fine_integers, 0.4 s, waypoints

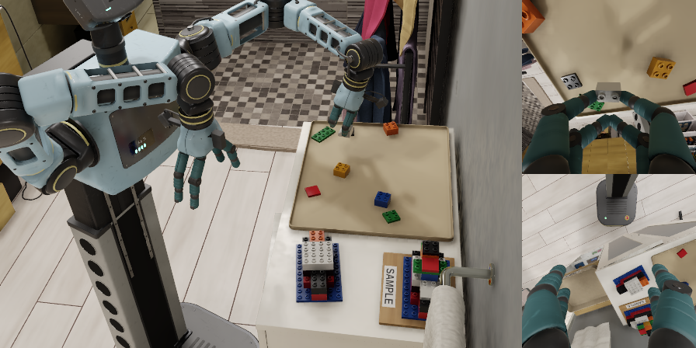R 338 -84 285, 0 0 -100, 0 100 0, 112, tips 19 -66 131, 19 66 131, -19 66 131, -19 -66 131. L 350 422 84, -25 -5 -97, 18 -98 0, 24, tips 19 19 129, 19 -21 131, -19 -4 128, -19 6 128. Base. Camera 984 -759 1062, -47 61 -64, 83 55 -8
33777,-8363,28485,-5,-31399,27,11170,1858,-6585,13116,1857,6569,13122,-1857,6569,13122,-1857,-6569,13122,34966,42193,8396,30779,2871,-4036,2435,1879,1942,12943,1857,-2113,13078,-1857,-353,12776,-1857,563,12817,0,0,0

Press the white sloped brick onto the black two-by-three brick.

33840,-8388,28466,-5,-31406,5,11170,1858,-6583,13117,1857,6567,13123,-1857,6567,13123,-1857,-6567,13123,39642,31054,11779,28520,10085,-3764,988,1872,-1109,11328,1857,2468,9885,-1857,3129,9636,-1857,-3051,9762,0,4,3
